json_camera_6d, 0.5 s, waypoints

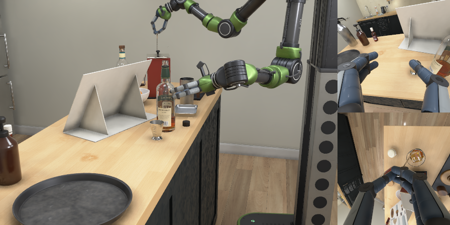R -76 -478 2395, -41 86 30, 91 42 5, 0, tips 0 -4 144, 12 3 146, -12 3 146. L 30 -68 1474, -94 30 18, 18 -3 98, 68, tips 0 43 145, 12 -42 147, -12 -42 146. Base. Camera 1491, -1 -96 -29
{"right": {"position": [-0.076, -0.478, 2.395], "rotation": [0.078, -0.290, 0.954, 0.907, 0.417, 0.052], "gripper": 0.000, "thumb": [0.000, -0.004, 0.144], "index": [0.012, 0.003, 0.146], "middle": [-0.012, 0.003, 0.146]}, "left": {"position": [0.030, -0.068, 1.474], "rotation": [-0.302, -0.953, 0.025, 0.184, -0.033, 0.982], "gripper": 0.068, "thumb": [0.000, 0.043, 0.145], "index": [0.012, -0.042, 0.147], "middle": [-0.012, -0.042, 0.146]}, "base": [0.000, 0.000, 0.000]}

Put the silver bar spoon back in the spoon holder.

{"right": {"position": [-0.079, -0.479, 2.394], "rotation": [0.078, -0.289, 0.954, 0.907, 0.418, 0.053], "gripper": 0.000, "thumb": [0.000, 0.001, 0.142], "index": [0.012, -0.001, 0.144], "middle": [-0.012, -0.002, 0.144]}, "left": {"position": [0.031, -0.068, 1.474], "rotation": [-0.301, -0.953, 0.024, 0.183, -0.033, 0.982], "gripper": 0.068, "thumb": [0.000, 0.043, 0.145], "index": [0.012, -0.043, 0.147], "middle": [-0.012, -0.041, 0.146]}, "base": [0.000, 0.000, 0.001]}
